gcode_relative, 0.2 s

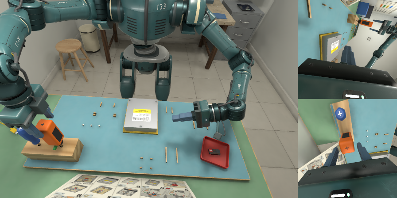R 603 -286 247, 1 0 -100, -100 -2 -1, 58. L 509 136 175, 1 -94 -34, -1 -34 94, 0. Base. Camera 827 26 662, -64 1 -77, -4 100 4

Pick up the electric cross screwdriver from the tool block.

T1 G91 G1 X-0.1 Y-2.7 Z-32.4 A-0.3 B0.0 C0.4 S58.2
